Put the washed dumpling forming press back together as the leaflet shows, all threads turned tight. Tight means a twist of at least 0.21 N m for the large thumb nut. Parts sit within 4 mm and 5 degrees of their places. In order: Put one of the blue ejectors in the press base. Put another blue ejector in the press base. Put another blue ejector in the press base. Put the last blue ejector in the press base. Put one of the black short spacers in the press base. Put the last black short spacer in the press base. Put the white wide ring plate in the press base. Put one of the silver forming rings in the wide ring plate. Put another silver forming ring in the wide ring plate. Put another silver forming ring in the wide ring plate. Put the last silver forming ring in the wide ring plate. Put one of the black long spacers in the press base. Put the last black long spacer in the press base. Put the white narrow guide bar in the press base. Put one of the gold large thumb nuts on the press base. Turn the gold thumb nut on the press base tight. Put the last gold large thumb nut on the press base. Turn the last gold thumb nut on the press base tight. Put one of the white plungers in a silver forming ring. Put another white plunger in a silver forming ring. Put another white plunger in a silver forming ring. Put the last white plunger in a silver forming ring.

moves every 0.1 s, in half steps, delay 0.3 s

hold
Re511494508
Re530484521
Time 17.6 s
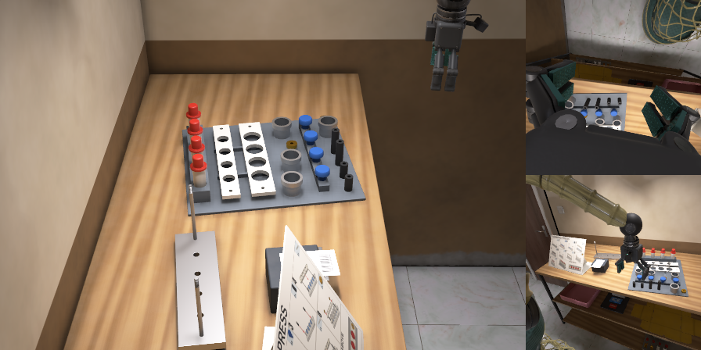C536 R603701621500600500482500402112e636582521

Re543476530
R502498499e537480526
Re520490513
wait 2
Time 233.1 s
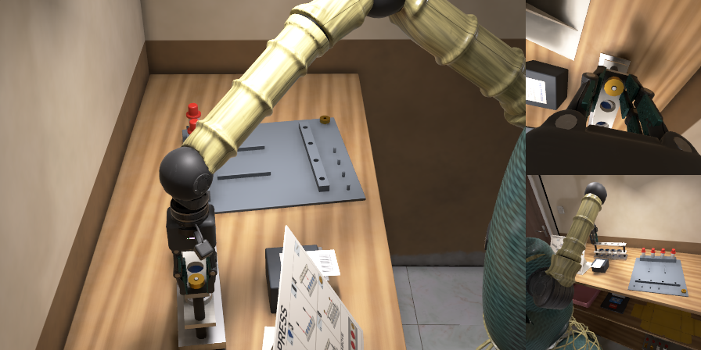C536 R469728489500600501407500462035e550624563

R500500500499390498500e480546540
R500500500500390500500
R502500499500390500500e481544532
R500500497500390500500
R498500501499392498500e485542526
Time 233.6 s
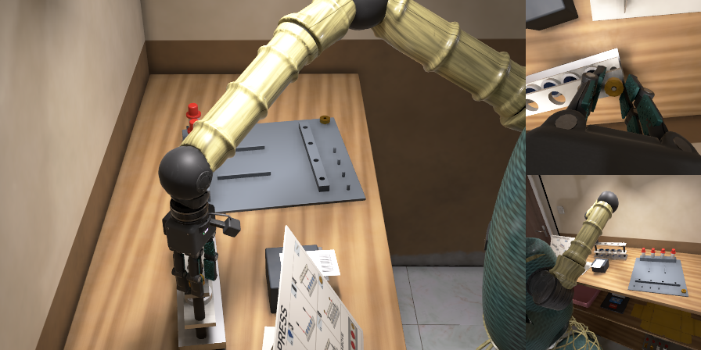C536 R469728489500600501485501401035e545636574

R500500500499394498500e485542524
R502500499500394500500e487540522
R502500499498394501500
R500500500500396500500e490534513
R500500500500396500500
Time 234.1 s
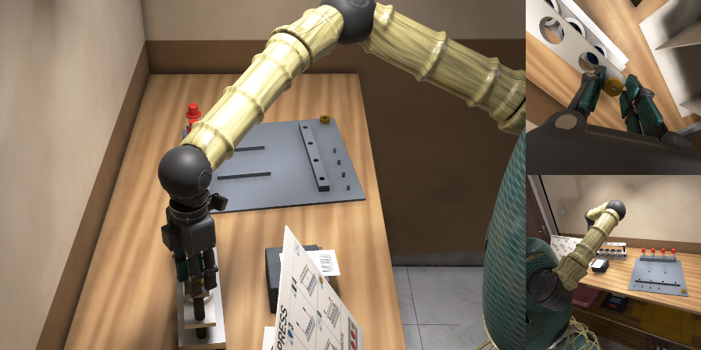C536 R469728489500600501577501436035e541647581

R499500498500396500500e490534510
R500500497500396500500e490538513
R500500500500394500500
R501500502500394500500e493530510
R500498500500396500500
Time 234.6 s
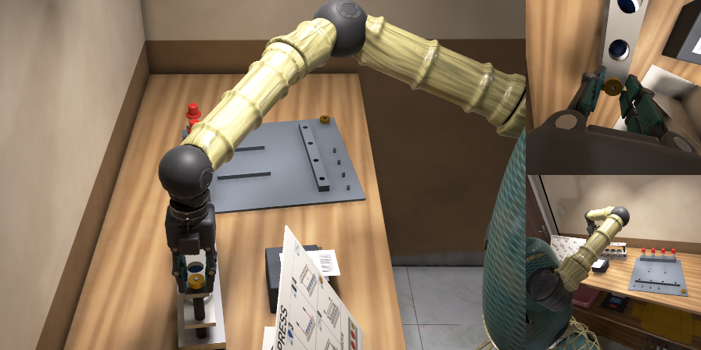C536 R469728489500600501598500520035e538657585

R500502500500396500500e493530508
R500500500500396500500
R500500500500396500500e495526506
R502498499500410500500
R502500499500452500500
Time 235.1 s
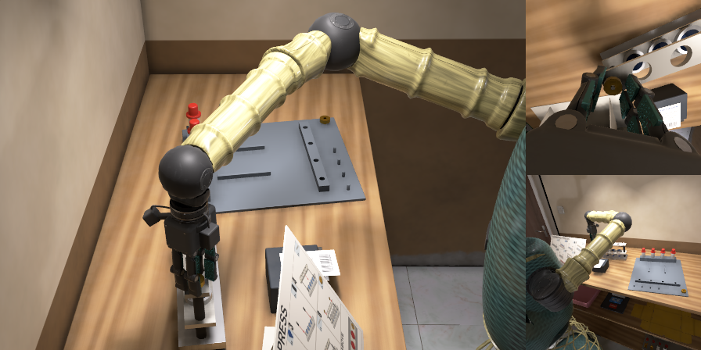C536 R469728489500600501536499593035e537664587

hold
R500500500
hold
R500500500499502498465
R500500500499506498500
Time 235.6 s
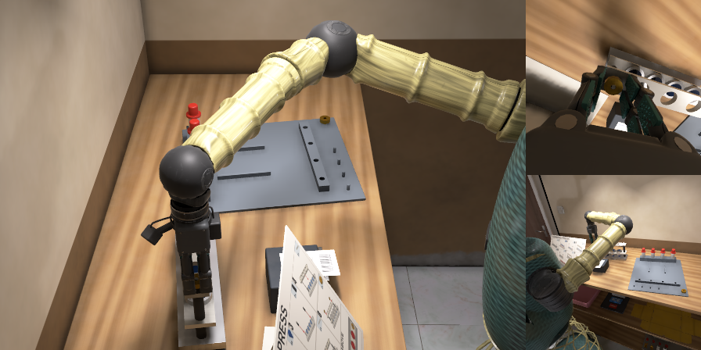C536 R469728489499600501486499599035e536666587

R500500500500524500500e500500500
R500500500501562502500
R500500500500592500500e505480496
R500500500500602500500e505480496
R500500500502604499500e505476494
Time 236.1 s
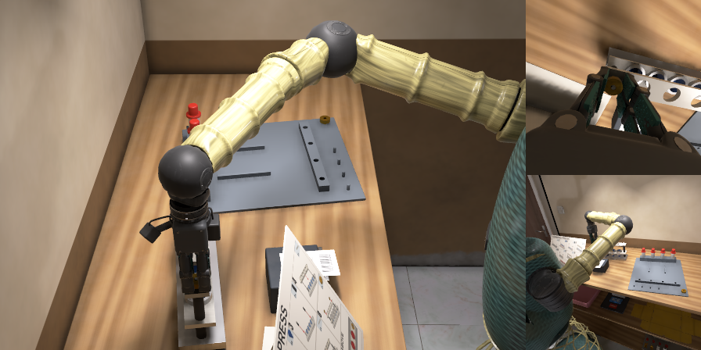C536 R469728489499600500518500598025e536665587

R500500500502606499500e507472492
R500500500503606500500e508470491
R500500500503604500500
R501500502502604499500e509466488
R501500502502606499500e507472490
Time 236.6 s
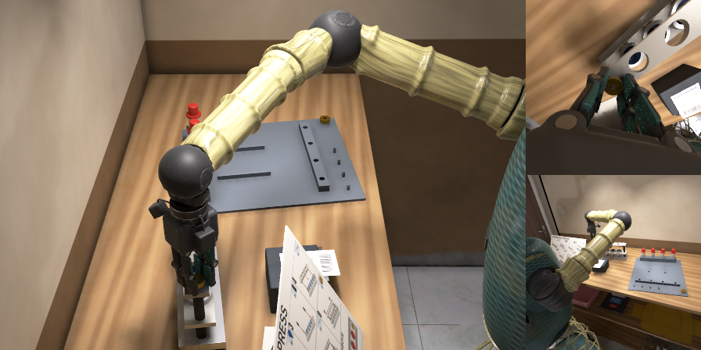C536 R469728489500600500588500547025e538658585

R501502502502604499500
R503502500502604499500e510466483
R502502499502604499500e510468483
R503502500502604499500e510466480
R503502500502604499500e512464479
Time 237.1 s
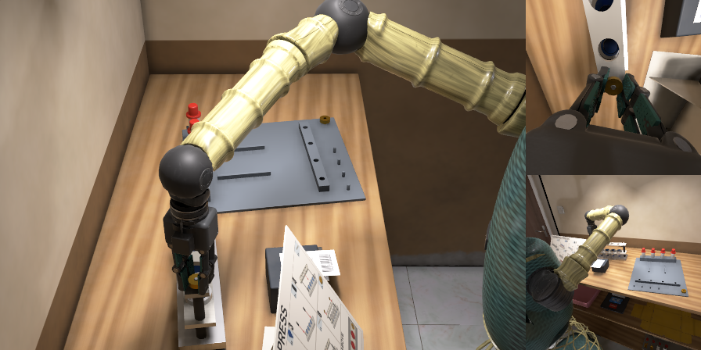C536 R469728489499600500583501444025e540649582

R501502502502604499500
R501502502502604499500e512462473
R503502500502606499500e512464473
R503502500502606499500
R503504500502604499500e516460465
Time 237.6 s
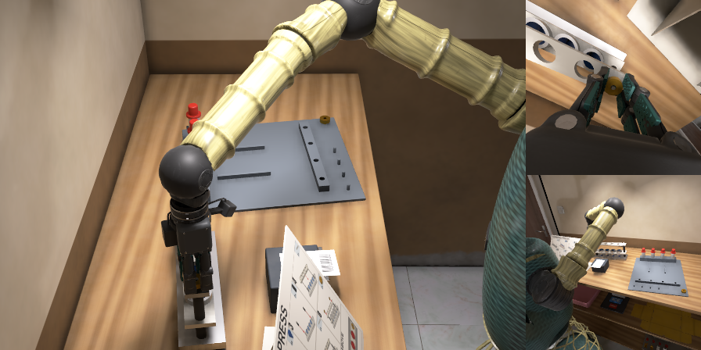C536 R469727489499600500498500400025e544639577

R503504500502604499500e516464465
R501504502502604499500e517462462
R501504502502606499500
R501504502502604499500e519462453
R501504502504604499500e520466450
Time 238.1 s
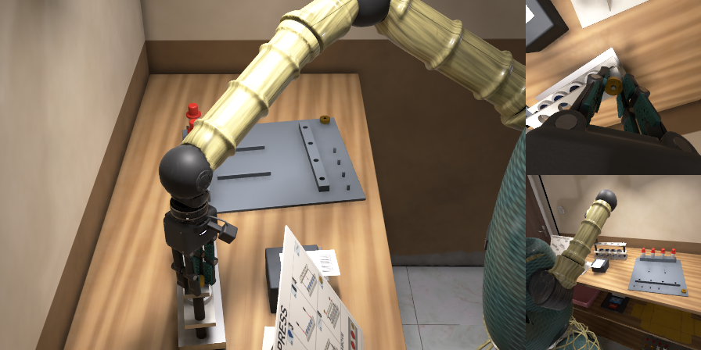C536 R469727489499600499415499447025e548628568

R501504502503604498500
R501506502502604499500e523466440
R501506502503606500500e524468439
R501506502503588500500
R501506502503546500500
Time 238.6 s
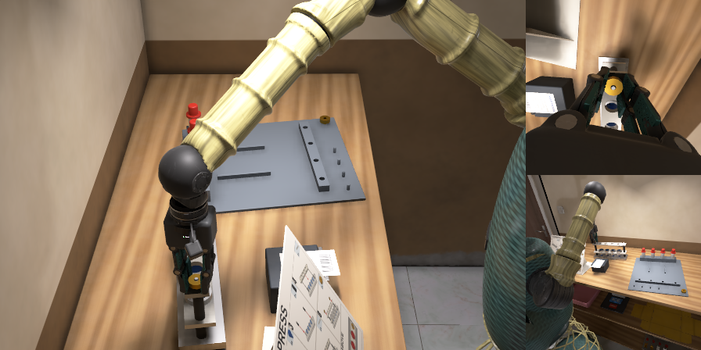C536 R469727489499600499409500542025e554618554

hold
R501506502502502499500
hold
hold
R501506502502478499510
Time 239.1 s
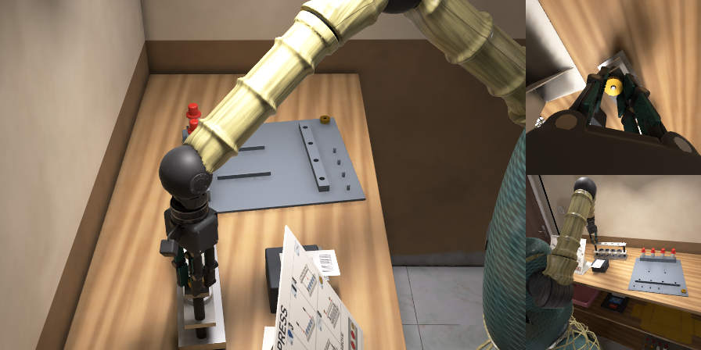C536 R469727489499600500427500568025e557614547

R501504502502452499500e486516528
R501504502502424499500
R500500500500400500500e477532555
R502498499500392500500
R502498499499390498500e473540558
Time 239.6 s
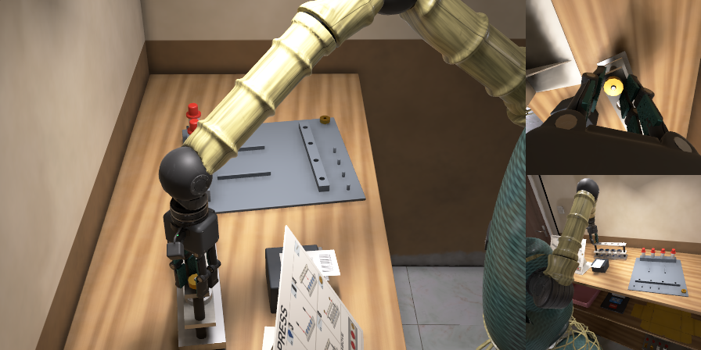C536 R469728489500600501409499541035e555617552

R500498497499388498500
R497500500500388500500e476546551
R500500500500390500500
R500500500499392498500e480544540
R502500499499390498500e481546537
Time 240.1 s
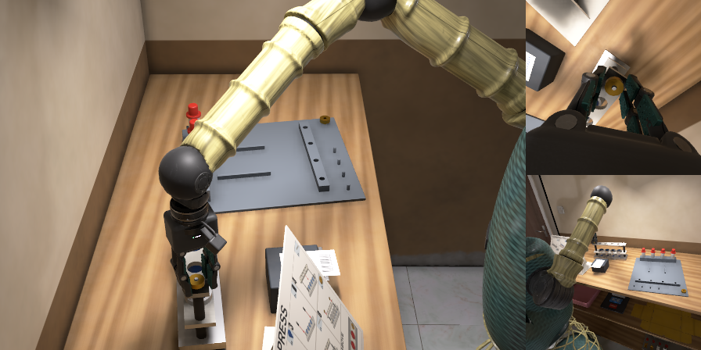C536 R469728489499600501419500441035e548628567

R500500500500390500500
R500500500500390500500e485542529
R502498499500390500500
R500500500499392498500e485542526
R500500497499394498500e485544524
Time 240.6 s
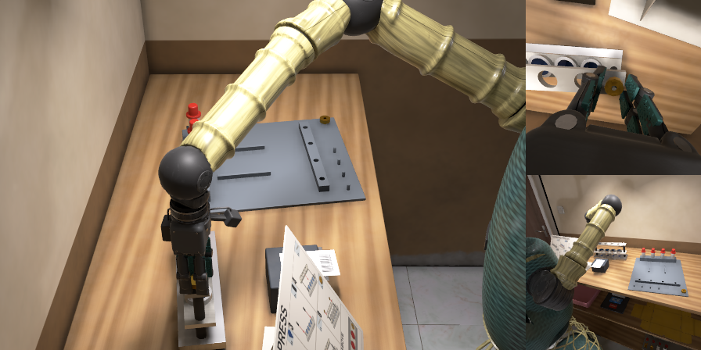C536 R469728489500600501510501400035e544640577

R500502497500394500500
R500500500500396500500e490536517
R500498500500396500500
R500500500500396500500e491536514
R502500499498396501500
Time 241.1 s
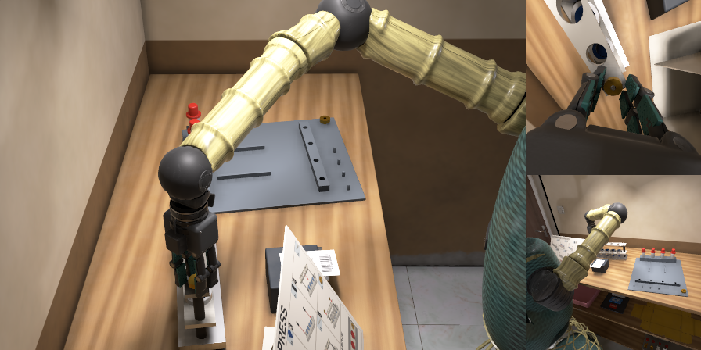C536 R469728489500600501590500456035e540650582

R502502499500396500500e491532512
R500498500500394500500
R500500500500394500500e492532509
R500500500500394500500
R500502500500394500500e493530508
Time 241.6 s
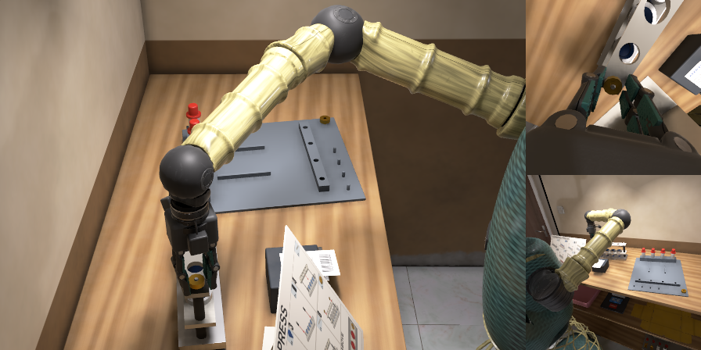C536 R469727489499600501581500559035e538658585

R500498500500396500500
R500500500500398500500e495528506
R500500500500412500500
R500502500500450500500
hold
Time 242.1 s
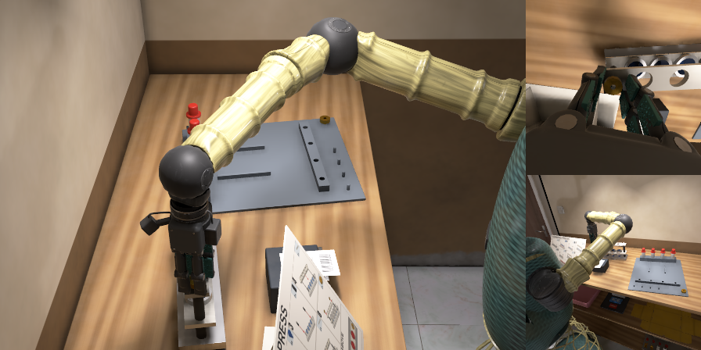C536 R469728489499600501496499600035e536666587

hold
hold
R500500500500504500465
R502500499500516500500
R502500499500550500500e502494499
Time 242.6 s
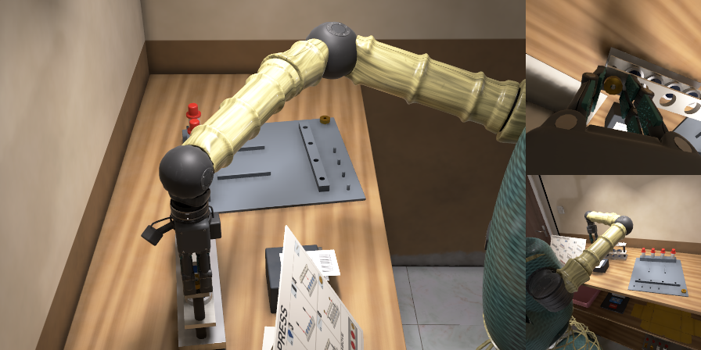C536 R469728489499600501483499599035e536667587

R500500500500586500500
R500500500500602500500e504480495
R500500500500604500500
R500500500500606500500e505474494
R500500500502606499500e507474492
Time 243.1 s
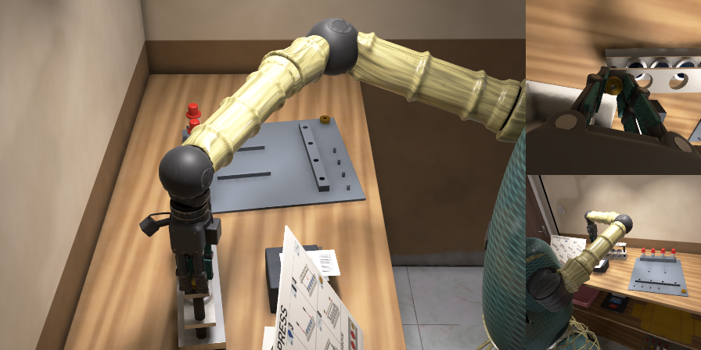C536 R469728489499600500537500593025e537664587

R500500500502604499500e507474492
R501500502500604500500
R501500502502606499500e509468488
R501500502502604499500e508472487
R502500499502604499500e509468486
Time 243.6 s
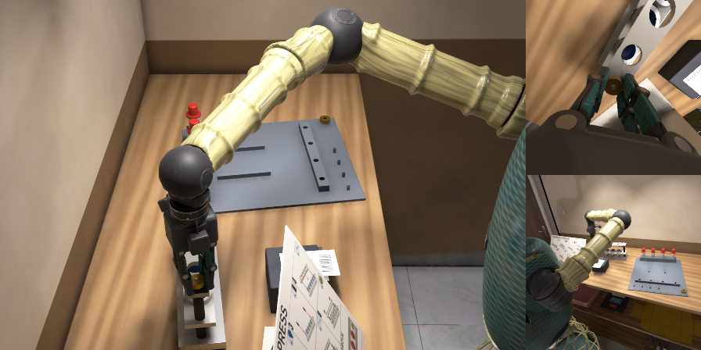C536 R469728489499600500600501509025e539656585

R502500499502606499500e510466483
R503500500502604499500
R503500500502604499500e511464482
R501502502502604499500
R501502502502604499500e512464476
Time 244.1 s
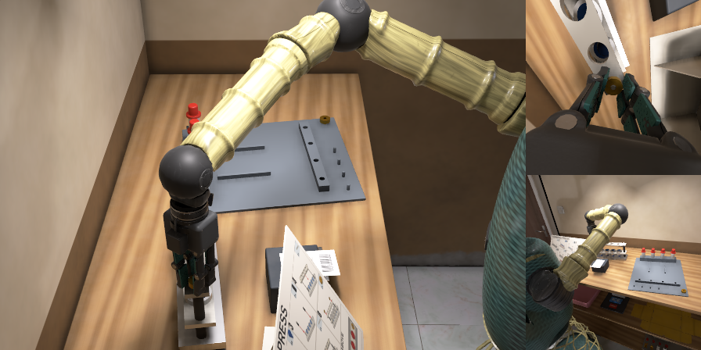C536 R469728489499600500562500421025e541647581

R503502500502604499500e512464476
R503502500502606499500e514462472
R503502500502604499500
R501502502502604499500e516460465
R501502502502604499500e515462464
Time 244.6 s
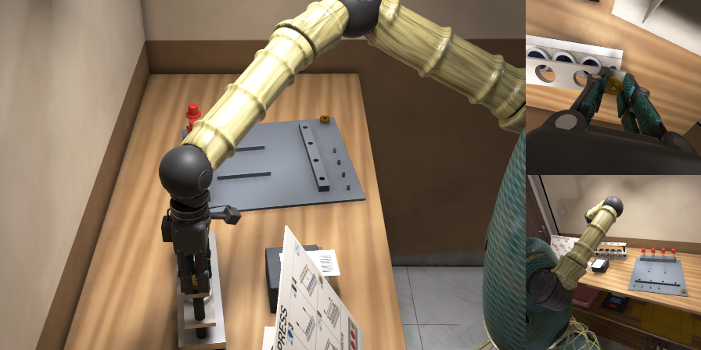C536 R469728489499600500468499405025e545637575

R501502502503604498500e516462458
R501504502503604498500
R501504502503606500500e521460449
R501504502503606500500
R501504502502606499500e522464446
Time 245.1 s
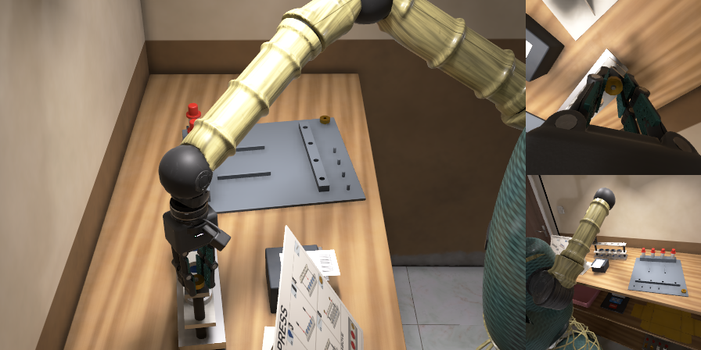C536 R469727489500600499406500465025e550626565

R501504502503604498500
R501504502504598499500e521470442
R501504502503560500500
hold
hold
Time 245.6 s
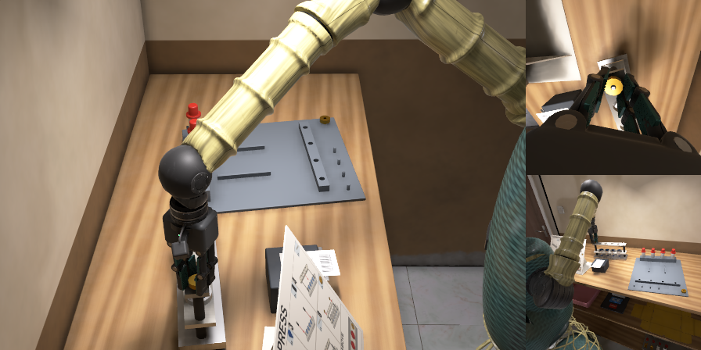C536 R469727489500600500419500558025e556616551

hold
R501504502502480499510
R501504502502454499500
R501502502500424500500e483524540
R500498500500400500500
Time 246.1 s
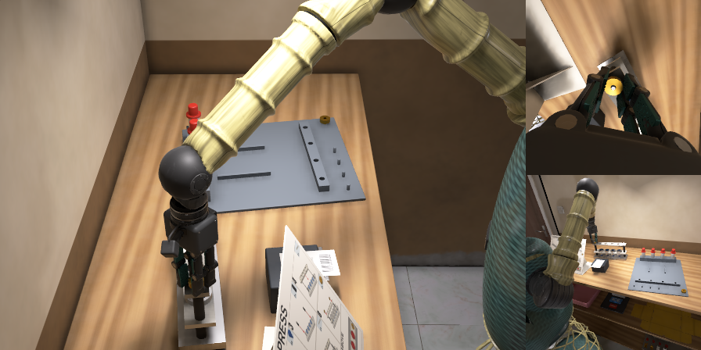C536 R469728489500600500418500558031e556616550

R500498500500390500500e475538557
R499500498500390500500
R500500500499390498500e476544551
R502500499499390498500e477546550
R500500500500390500500e478546544
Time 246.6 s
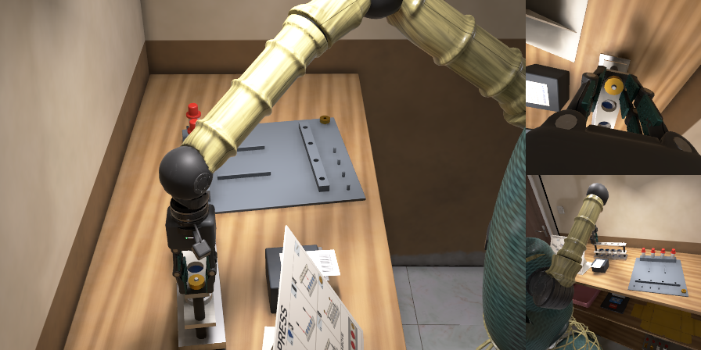C536 R469728489499600501406500467035e550624563

R502500499500390500500
R500500497499390498500e482544536
R500500497499390498500
R500500500500390500500e485544529
R500498500498394501500
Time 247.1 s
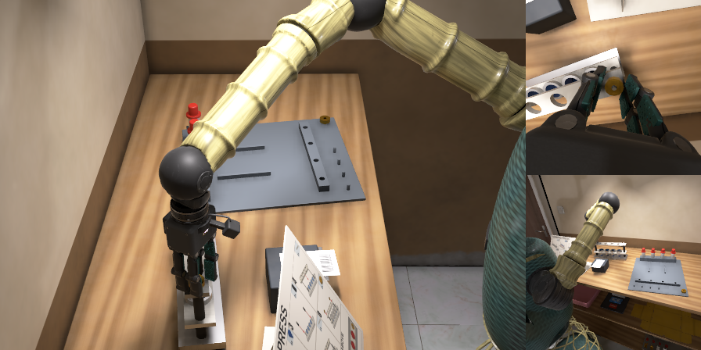C536 R469728489500600501471501404035e545636574

R500500500500394500500e487540522
R500500500500396500500
R500500500500396500500e489536518
R502498499500394500500
R502500499500396500500e488538514
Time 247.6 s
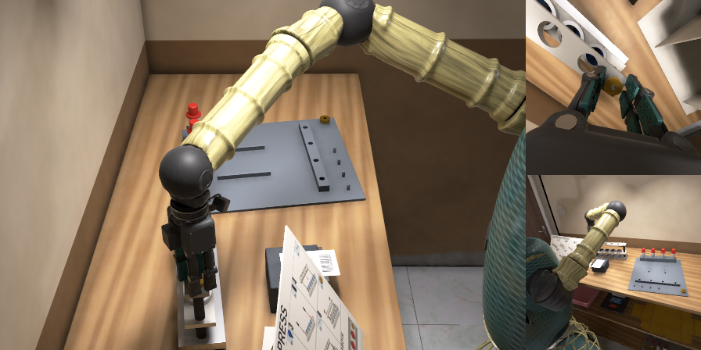C536 R469728489500600500566501425035e541647581

R500500500500396500500
R500502500500396500500e491534512
R500500500500394500500
R502500499500394500500e492532509
R499498498500396500500
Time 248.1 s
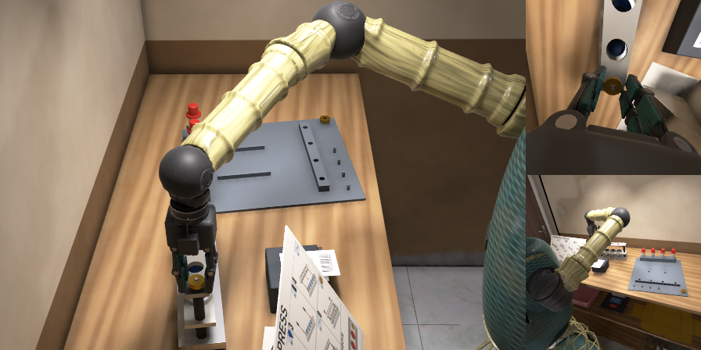C536 R469728489500600500597500524035e538656585

R500502500500396500500e492530506
R500498500500394500500
R500500500500396500500e495526506
R500498500500398500500
R502502499500408500500e495522504
